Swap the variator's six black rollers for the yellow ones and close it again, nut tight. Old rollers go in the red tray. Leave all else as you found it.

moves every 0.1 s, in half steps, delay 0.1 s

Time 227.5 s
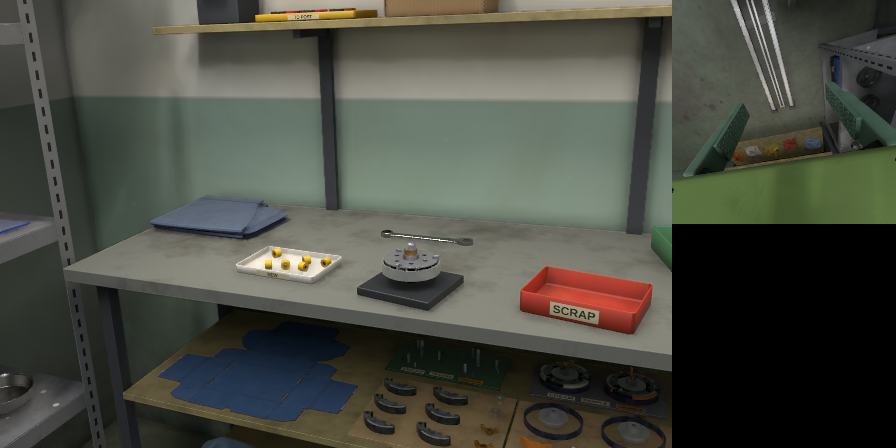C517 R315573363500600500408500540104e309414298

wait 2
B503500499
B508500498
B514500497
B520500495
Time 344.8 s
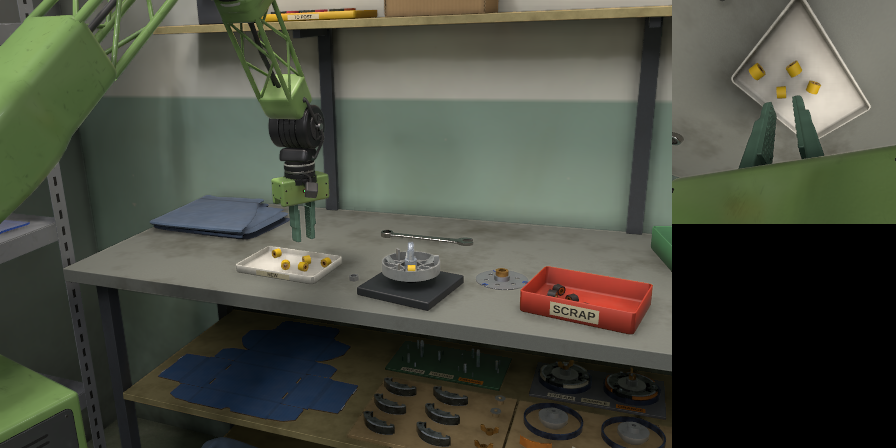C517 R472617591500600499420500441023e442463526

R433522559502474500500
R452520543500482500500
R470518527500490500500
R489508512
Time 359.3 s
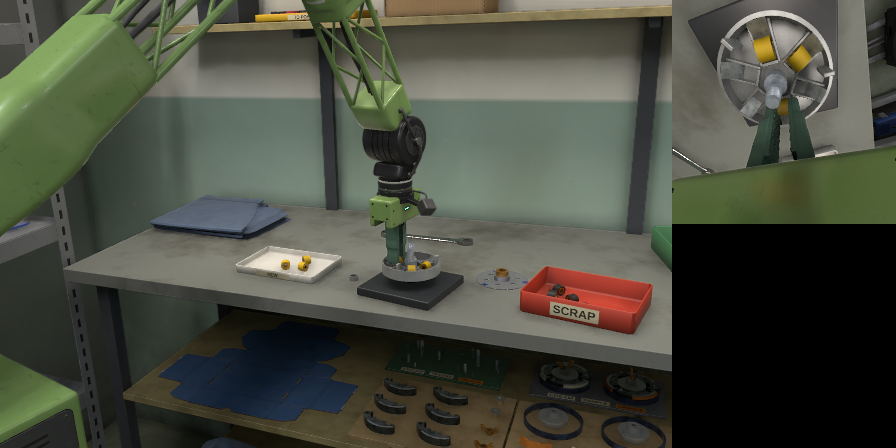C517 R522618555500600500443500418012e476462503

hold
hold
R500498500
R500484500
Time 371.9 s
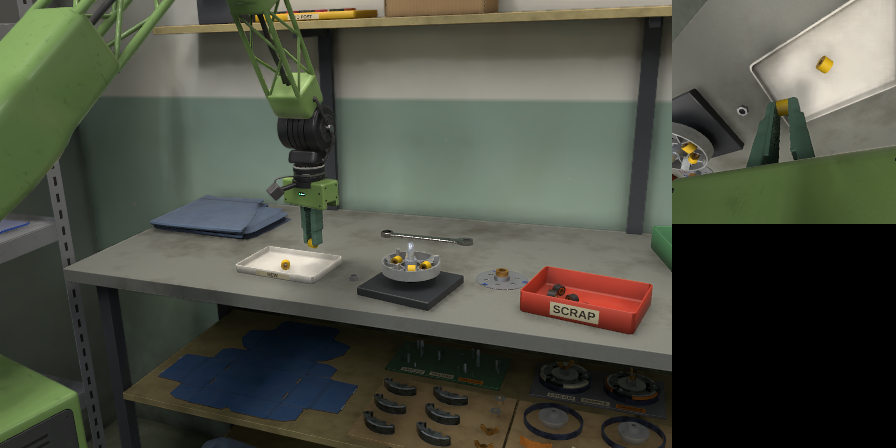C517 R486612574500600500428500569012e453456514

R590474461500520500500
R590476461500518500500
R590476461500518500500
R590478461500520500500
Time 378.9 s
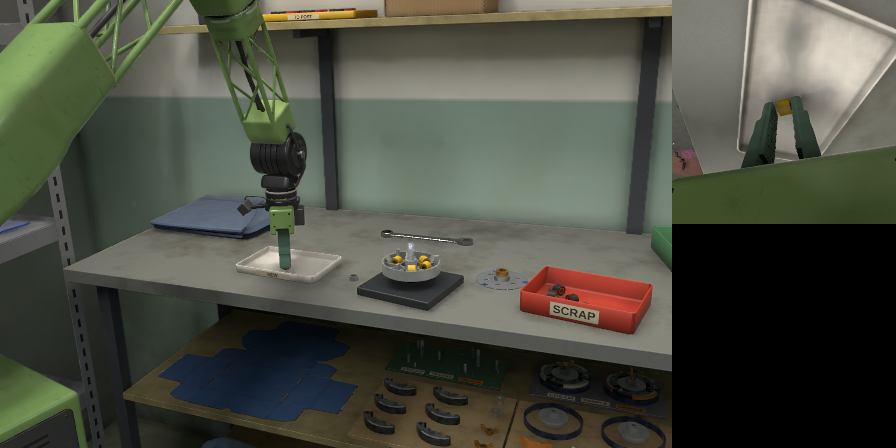C517 R466628582499600500495500600014e442465528

hold
hold
hold
hold
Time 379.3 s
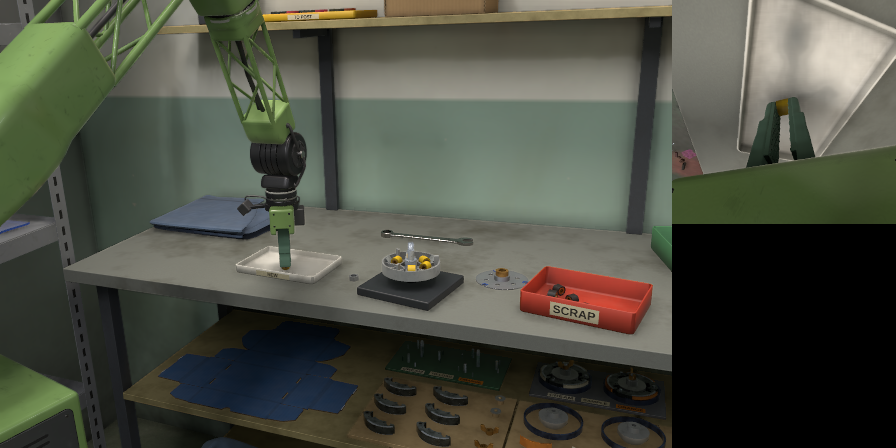C517 R466628582499600500495500600012e442465528

hold
R500484500
R502466500
R505452497
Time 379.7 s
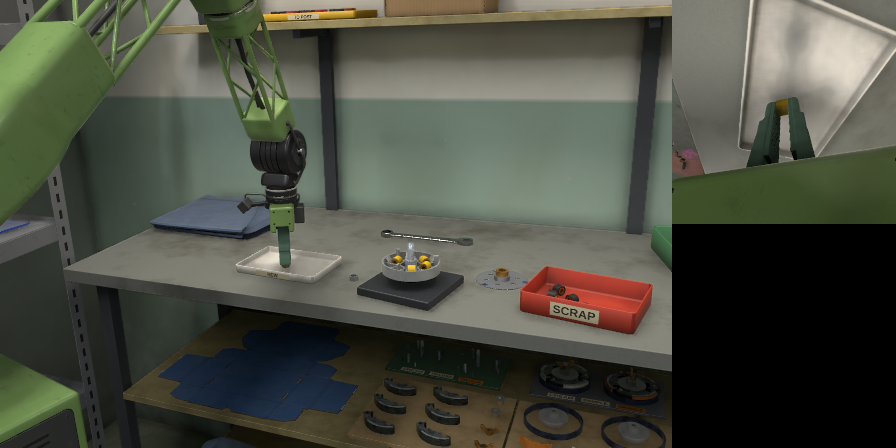C517 R466624582499600500495500600012e441463526

R512446493500498500500
R537450474500492500500
R562462458500486500500
R579472448500484500500
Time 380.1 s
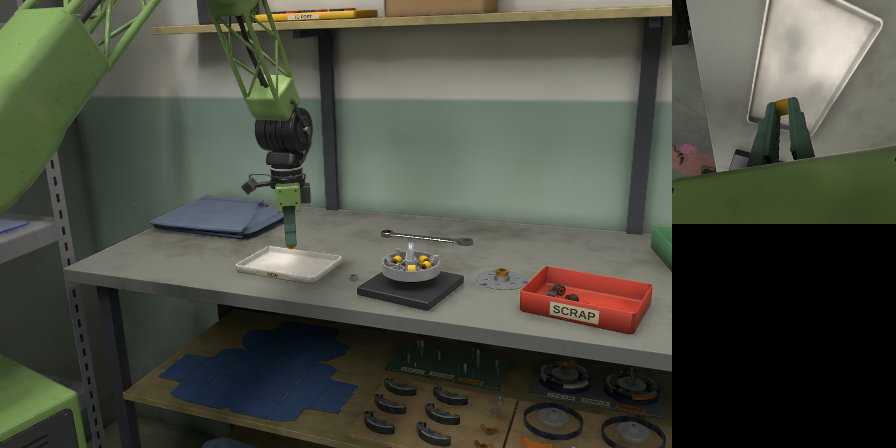C517 R474614577499600500489500599012e444455519

R584478445500484500500
R587482444500484500500
R587484444498482500500
R587486444498482500500
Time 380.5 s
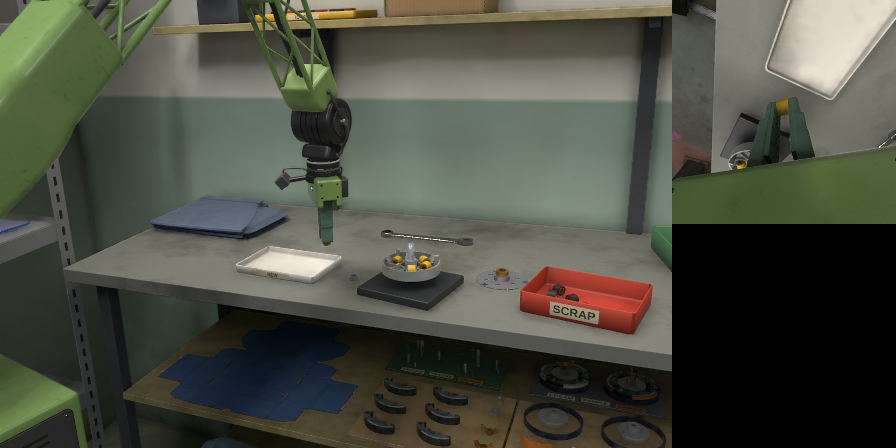C517 R493609565499600500476500597012e456452509

R587488444500484500500
R587490444500484500500
R585494443500482498500
R577504449500484498500
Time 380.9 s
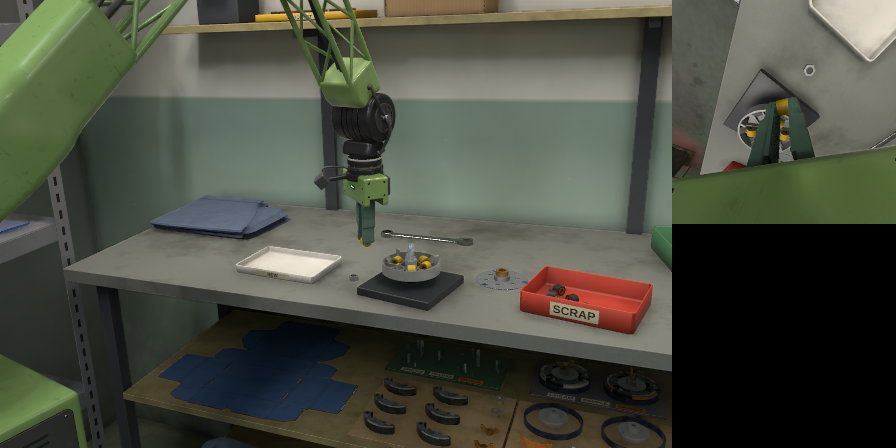C517 R512607553499600500463500593012e468452499

R564514459500488500500
R537524476498492500500
R512528493
R500518500
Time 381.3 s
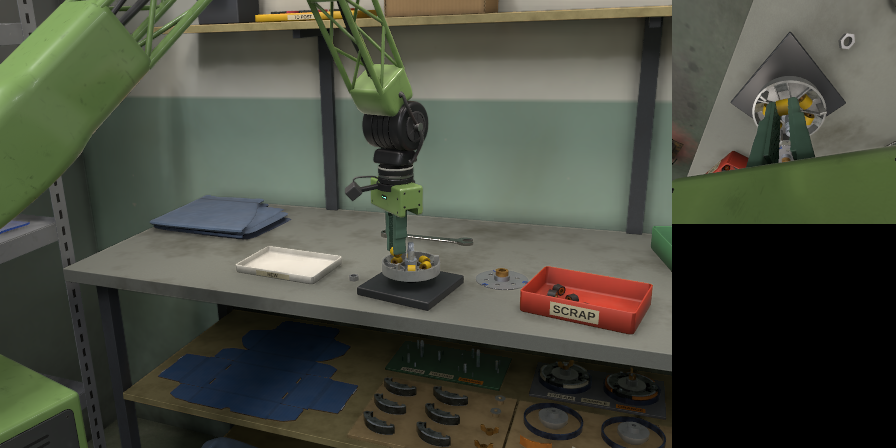C517 R521612547500600499457500590012e475455497

hold
hold
hold
hold
R500506500
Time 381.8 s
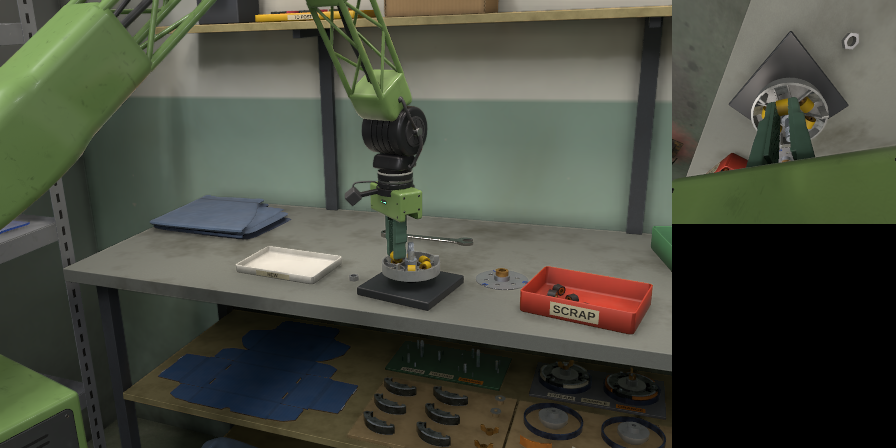C517 R521613547500600499457500590012e475456497

R500510500
R500514500
R500512500
R500512500
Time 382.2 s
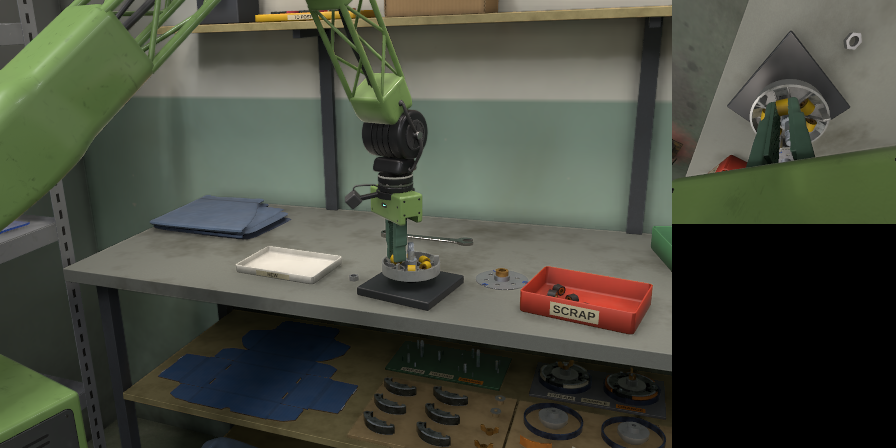C517 R521615547500600499457500590012e476458498

R500512500
R500512500
R500512500
hold
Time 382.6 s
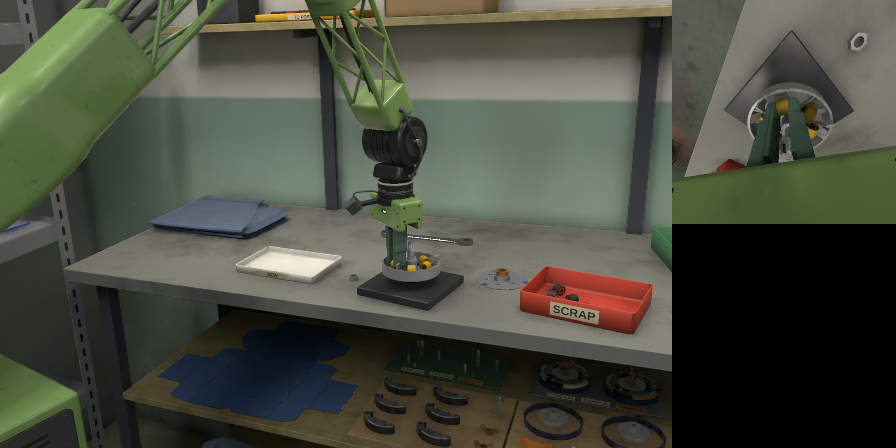C517 R521618547500600499457500590012e477459499

R500502500
hold
hold
R500502500500500500510
R500502500500500500505
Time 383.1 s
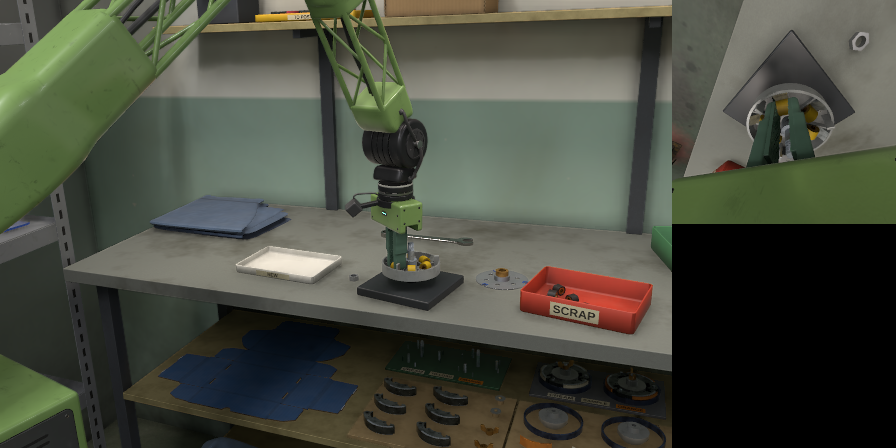C517 R521618547500600500457500590013e477459499

hold
hold
R500492500
R500478500
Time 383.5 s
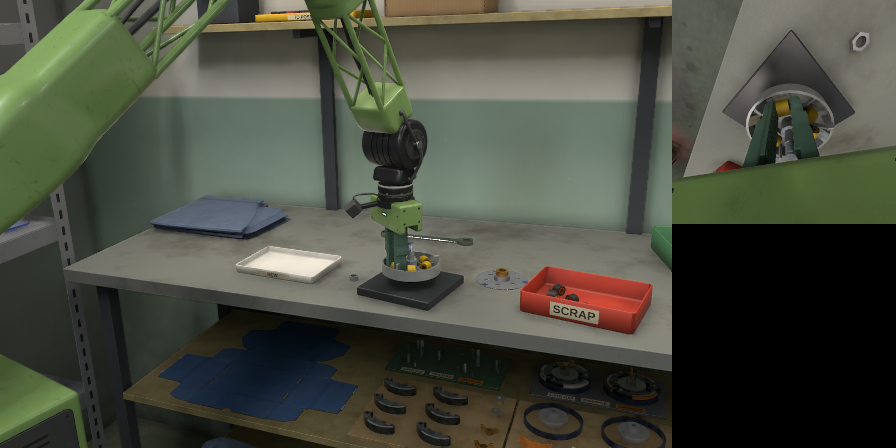C517 R521618547500600499457500590018e477459499

R500460500
R500444500
R512444503500496500500
R535462507500490500500
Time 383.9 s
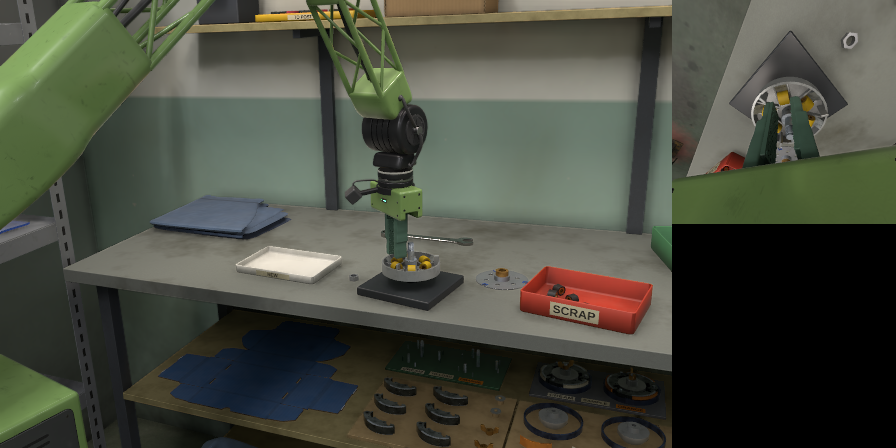C517 R521608547500600500457500590018e474453495

R561486511500482500500
R580502516500474500500
R592512521500470500521
R596518520500468500500
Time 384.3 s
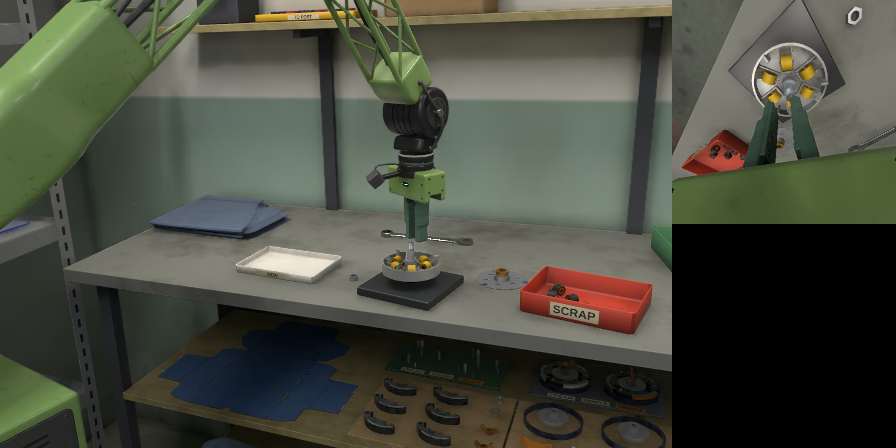C517 R536605550500600500443500582018e482459495

R594522520500468500500
R592522519500470500500
R594526520500470498500
R592530519502470499500
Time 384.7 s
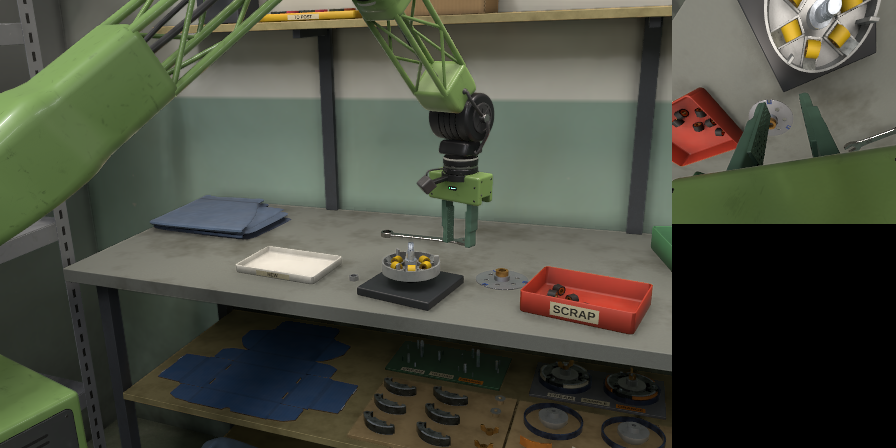C517 R557610555499600499425500566039e494474497

R580536516502474500500
R561542511500480500500
R537542507500488498500
R514536503
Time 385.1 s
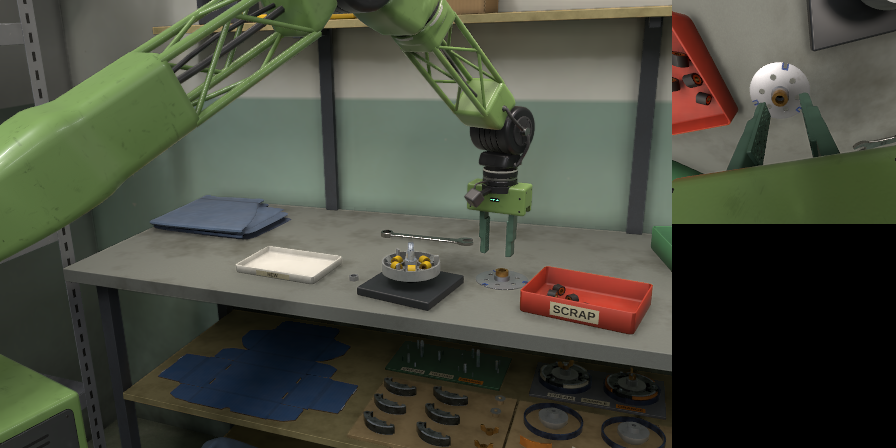C517 R573618558499600499414499552039e502488498

R502526500
hold
hold
hold
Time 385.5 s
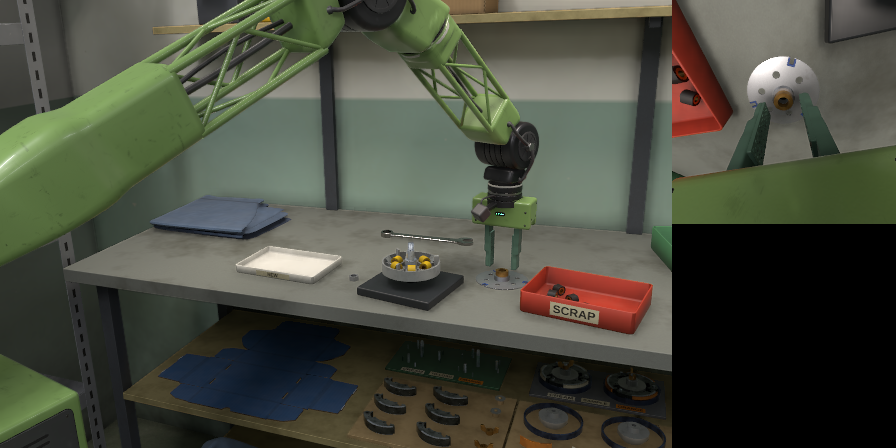C517 R573623558500600500414500551039e503490499

hold
hold
R500512500
R500526498
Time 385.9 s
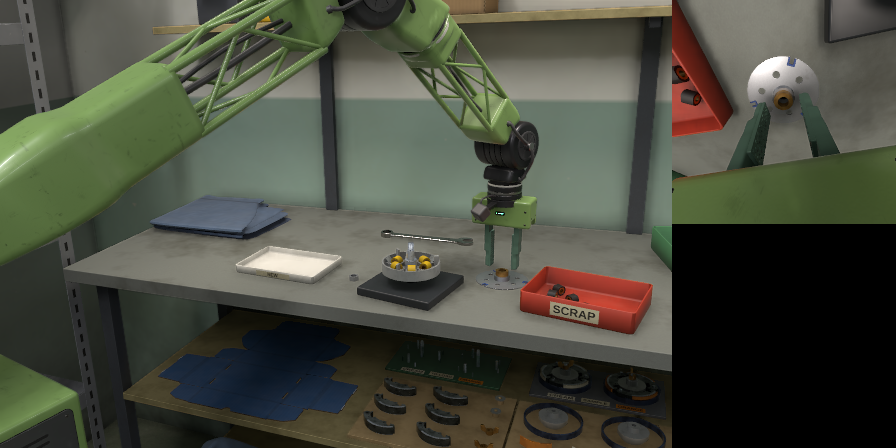C517 R573624558500600500414500551039e503491499

R500532498
R500526500
R500516500500498500500
R500508500
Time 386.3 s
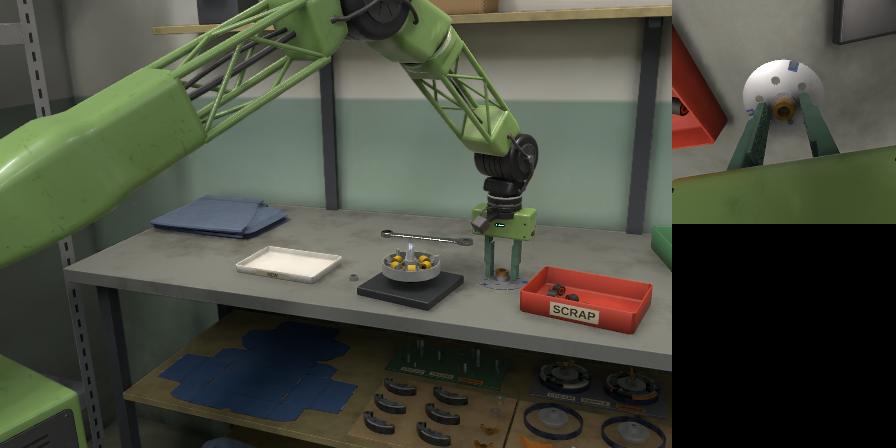C517 R574629558500600500414500551039e505494500

hold
R500500500500500500461
hold
hold
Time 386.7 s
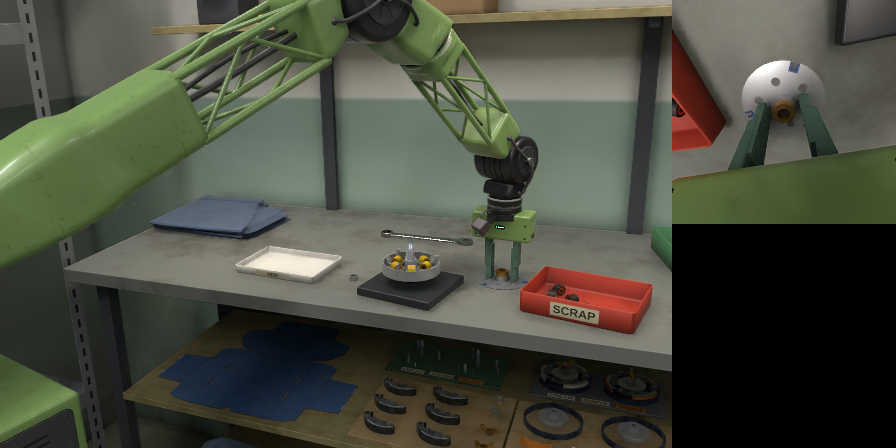C517 R574629558500600500414500550030e505494500

hold
hold
hold
R500500500
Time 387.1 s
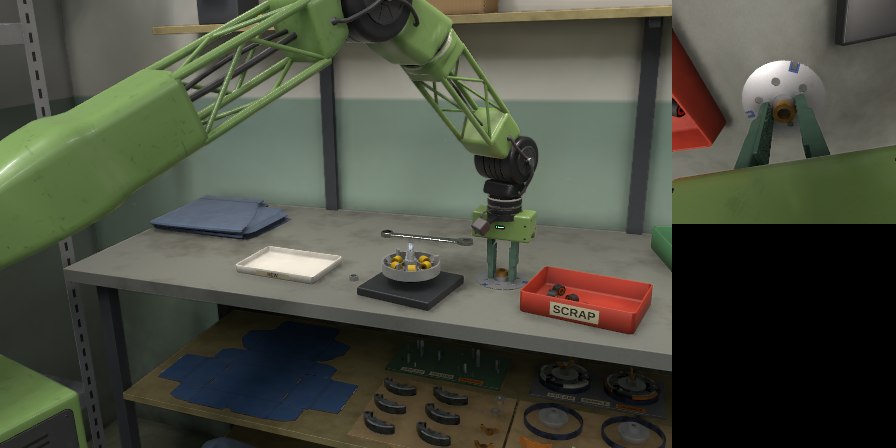C517 R574630558500600500414500550029e505494500

hold
hold
R500486500
R498470500
R490452498500498500500
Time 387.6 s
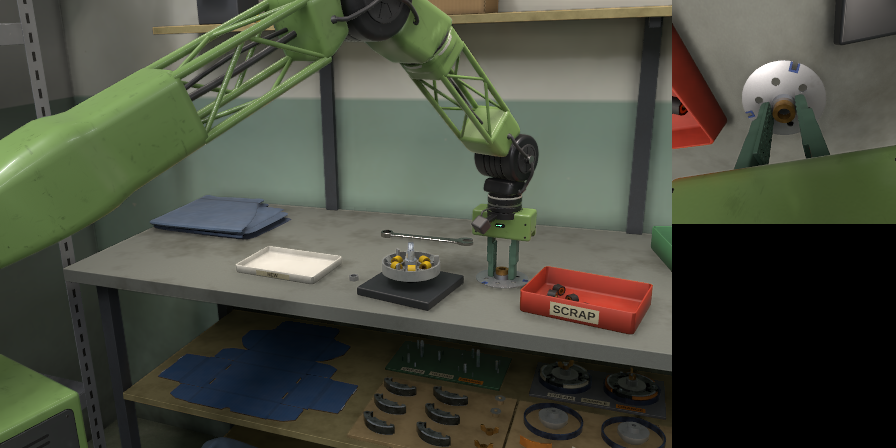C517 R573626558500600500414500550028e504492500

R476442496500494500500
R453438492500488500500
R431440488500482500500
R419446487500478500500
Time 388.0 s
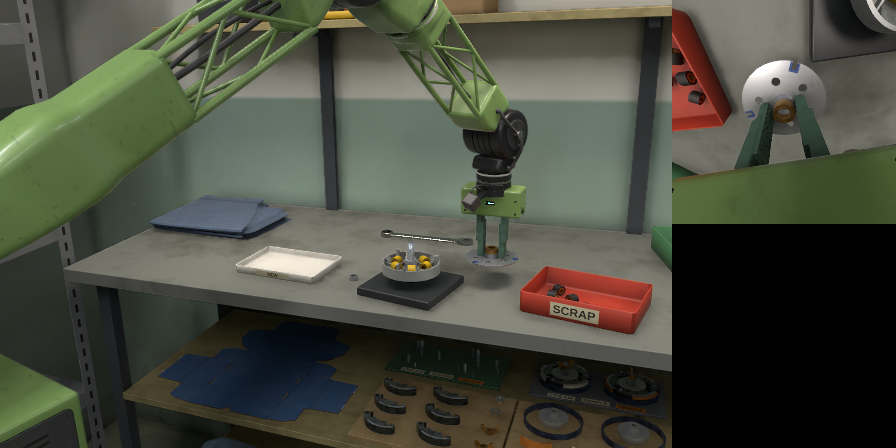C517 R564614556500600500409500543028e496478497

R415450486498478501500
R413454486498478501500
R413456486500478502500
R413458486500476500500
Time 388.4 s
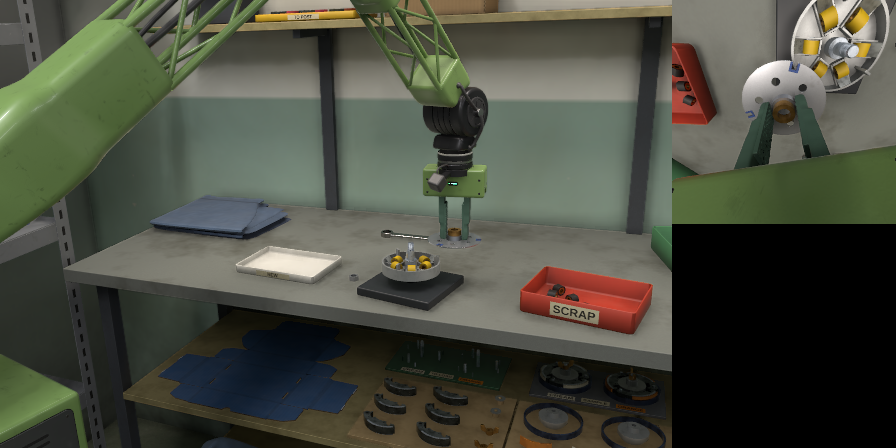C517 R545604553500600500404500526028e484461495

R415466485500476500500
R429484488500482502500
R451504491500488502500
R476520498
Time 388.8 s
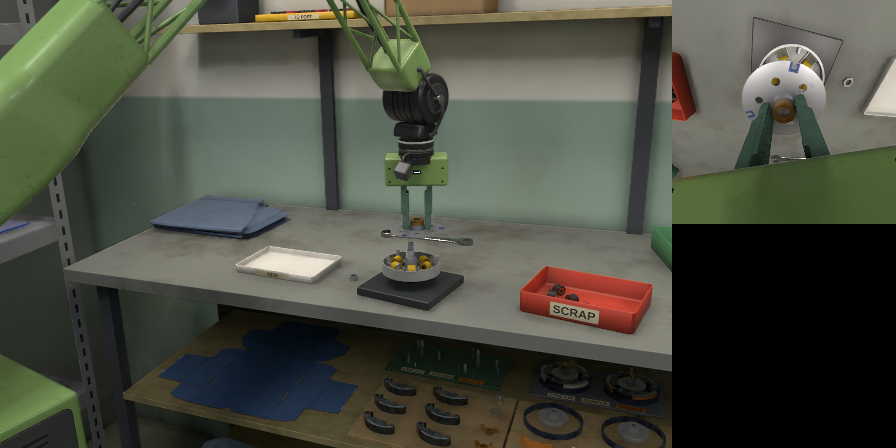C517 R529600550500600500401500512028e475452494

R492524500500498500500
R500518500
hold
hold
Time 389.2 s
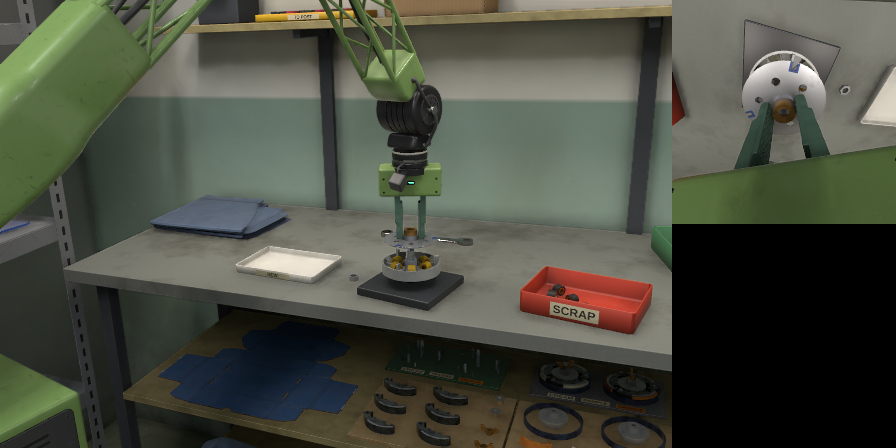C517 R528604550500600500401500512028e476454495

hold
hold
R500508500
R500516500
R500522500
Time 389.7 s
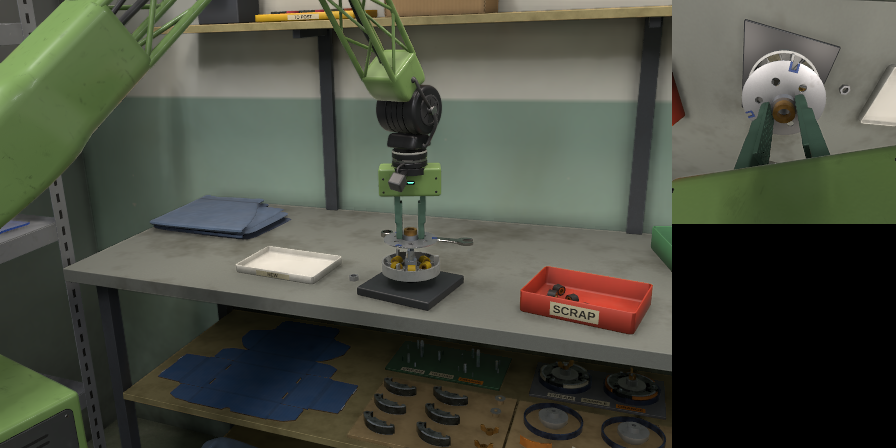C517 R528605550500600500401500512028e476455496

R500524500
R500524500
R500520500
R500514500
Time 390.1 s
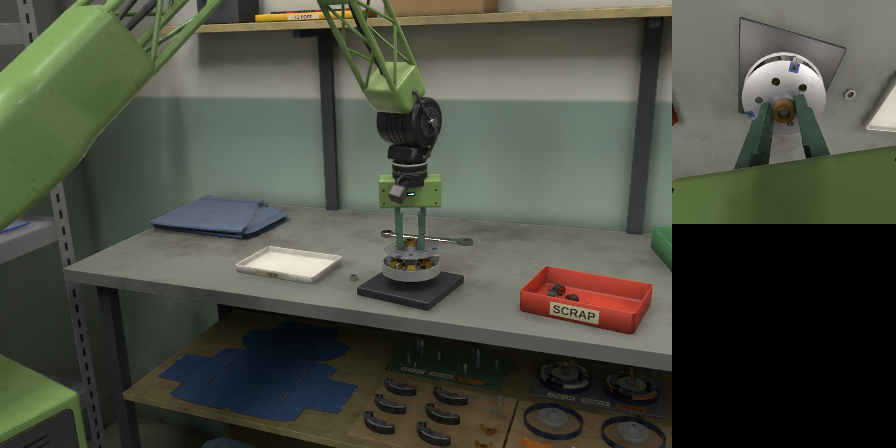C517 R528611550500600500401500512028e478458497

R502512500
R502512500
R500510500
hold
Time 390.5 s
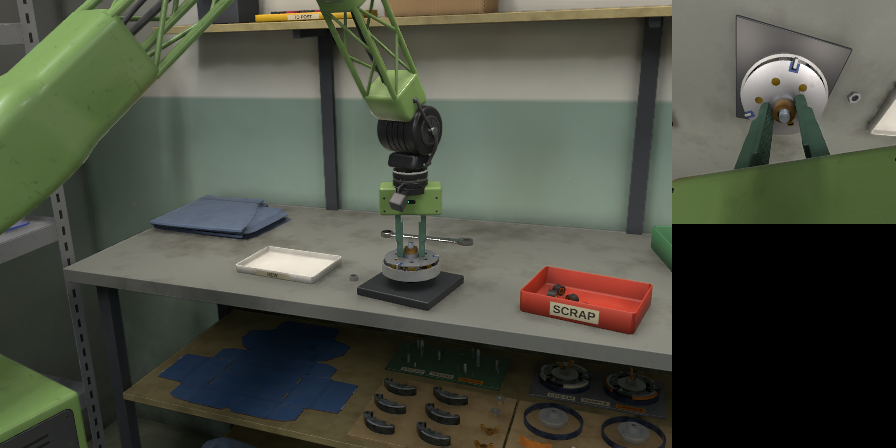C517 R528614550500600500401500512028e479460498

hold
R500502500500500500510
hold
hold
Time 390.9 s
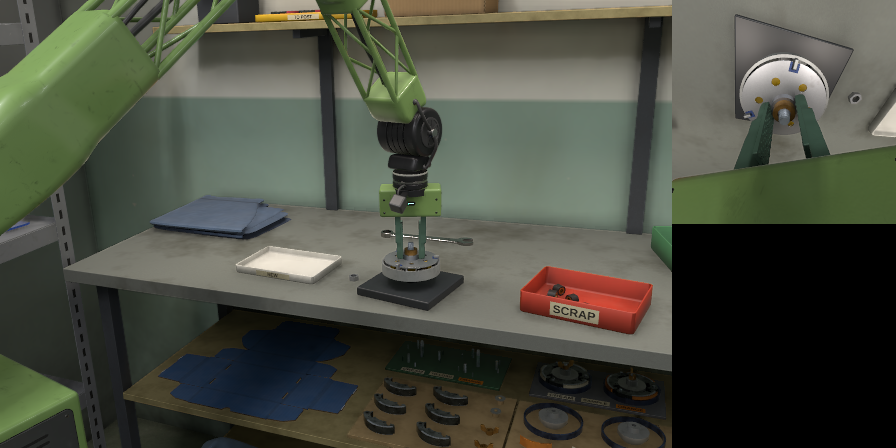C517 R528614550500600500401500512036e479460498

hold
R500500500
R500488500
R500472500
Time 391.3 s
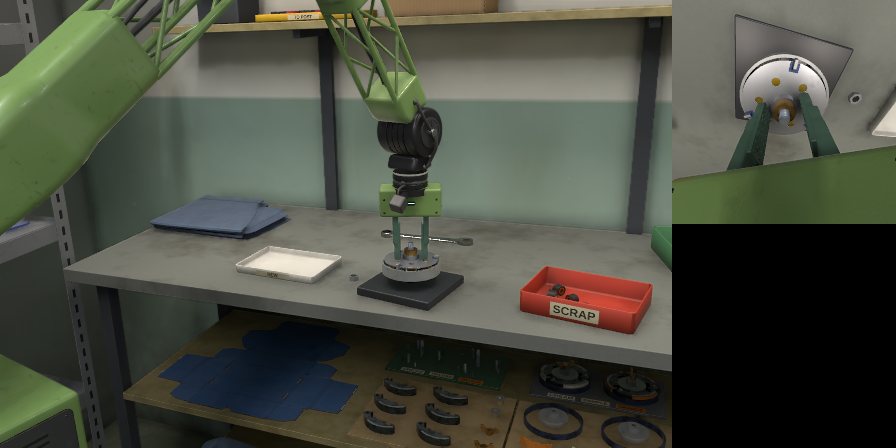C517 R528613550500600500401500512039e479459498

R498452500
R493444504500498500500
R471466517500494500500
R451496531500490500486
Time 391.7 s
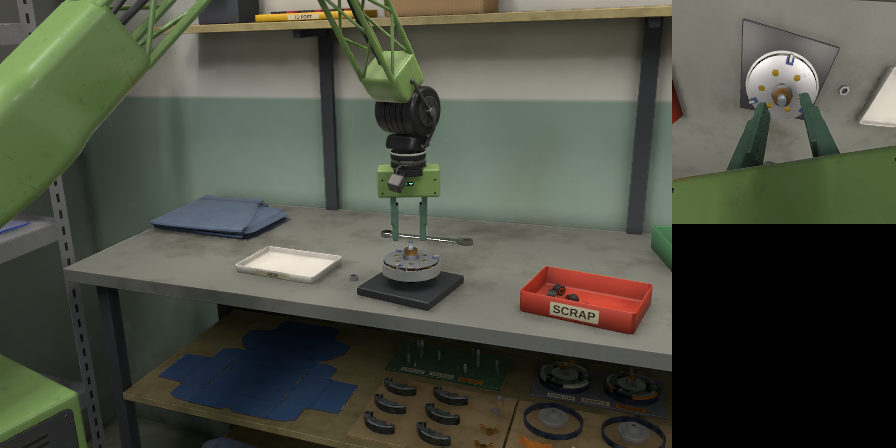C517 R525603552500600500400500510039e474453496

R436522541498486500500
R427534545500484500500
R424546547500484500500
R429552542500486500500
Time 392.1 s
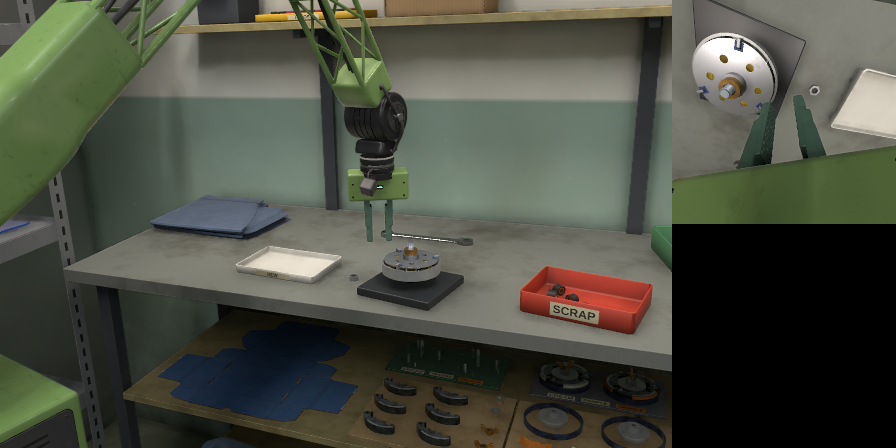C517 R510610561501600500400501498025e466456505

R446560534500488502500
R465564522500492502500
R483552508
R493536502
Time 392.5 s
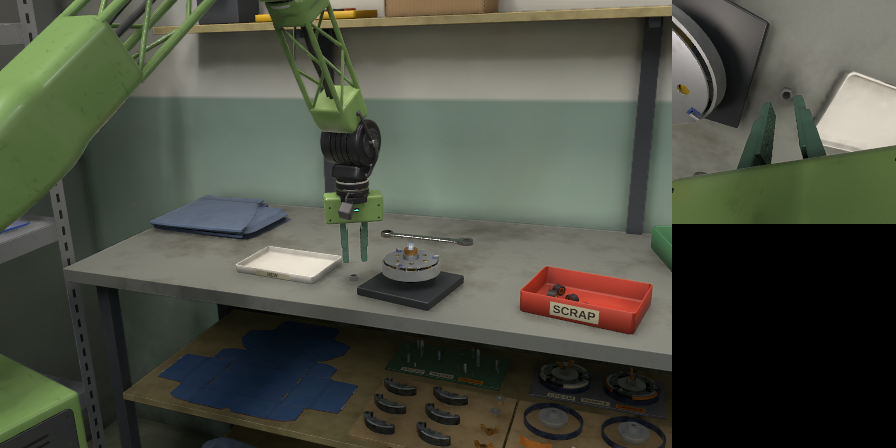C517 R501623566500600499400500492025e464464514

R500518500
hold
hold
hold
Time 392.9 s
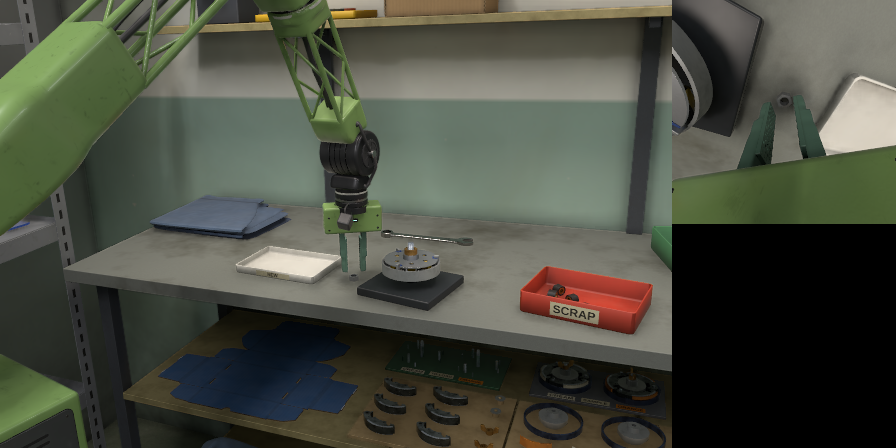C517 R501625566500600499400500492025e465466515

hold
R500510500
R500520500500498500500
R500524500
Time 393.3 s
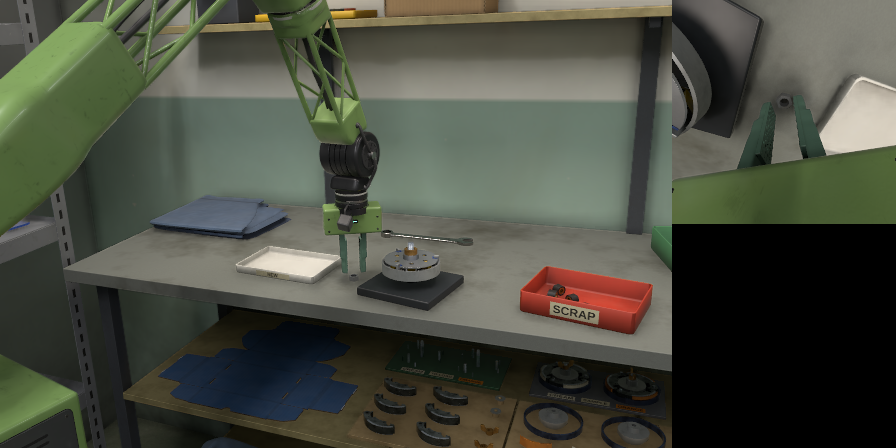C517 R501628566500600499400500491025e466467516

R500520500
R500512500
R500506500
hold
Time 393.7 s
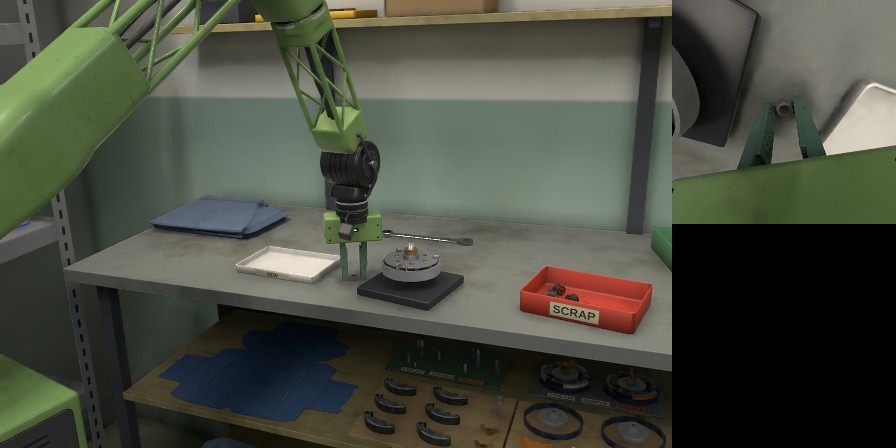C517 R501631566500600499400500491025e467469517

R498500500500500500475
hold
R500500500
hold
hold
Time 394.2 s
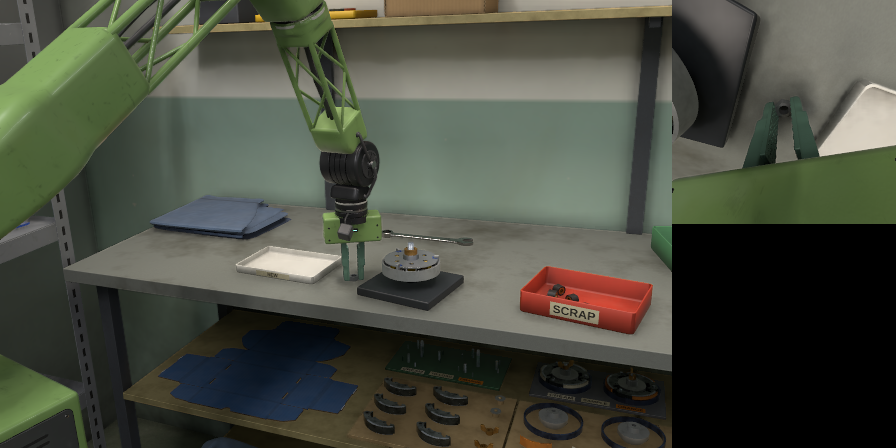C517 R501631566500600499400500491017e466469517

hold
R500502500
hold
hold
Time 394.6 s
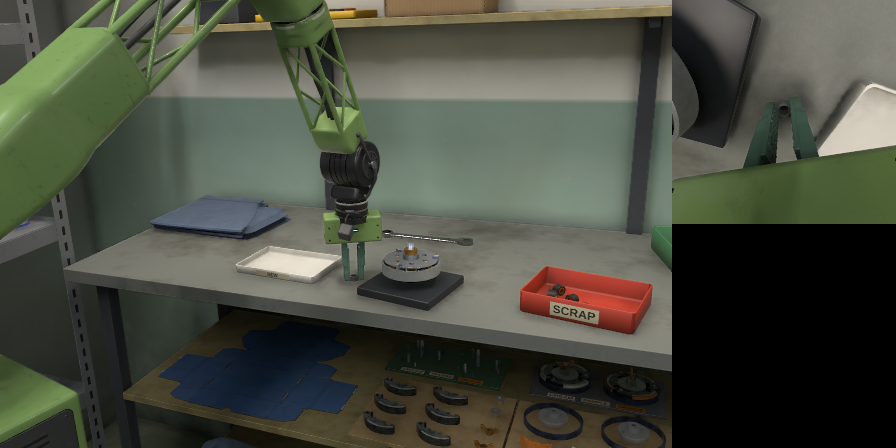C517 R501631566500600499400500491017e467469517

hold
R500488500
R502470500500498500500
R507450496500494500500
R517438490500488500500
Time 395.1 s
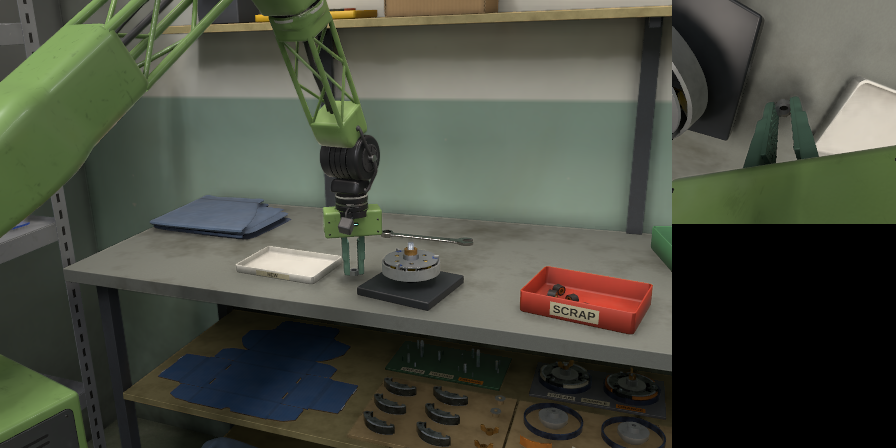C517 R502625566500600499401500489017e465465514

R527440482500476500500
R539450477500468500500
R544460474500466500500
R544464474500466500500
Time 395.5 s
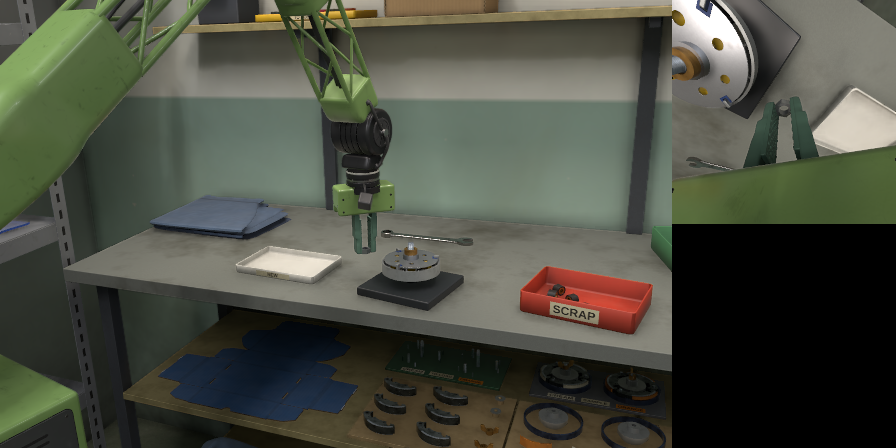C517 R510613561500600500405500468017e467458506

R544466474500466500500
R544470474500466500500
R544472474500466500500
R542472472500466500500
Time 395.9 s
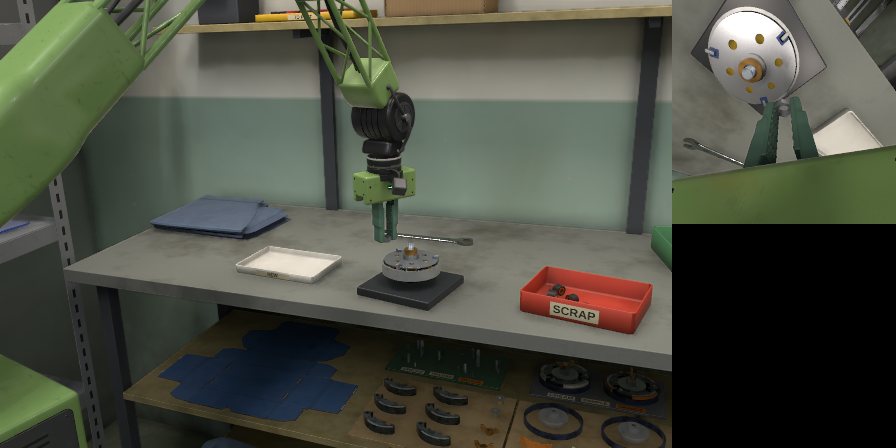C517 R519606556500600500417500444017e471454500

R542478474500466500500
R541486475500468498500
R529504485500478498500
R515516491500488500500
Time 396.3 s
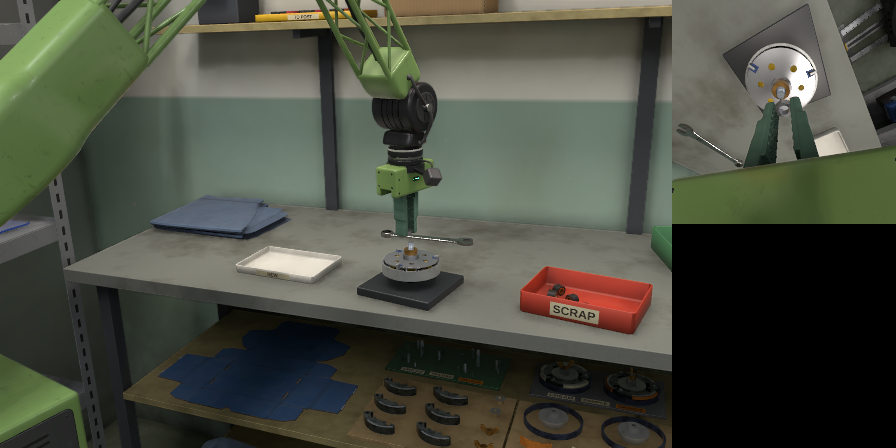C517 R528603551500600500432501427017e475453495

R505516497
hold
hold
hold
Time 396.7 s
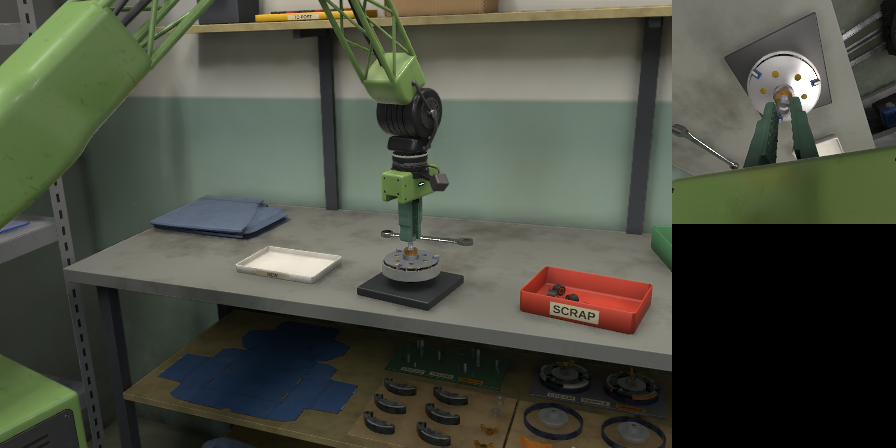C517 R528605550500600500433500425017e476455495

R500500500
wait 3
R500504500
R500508500
R500510500
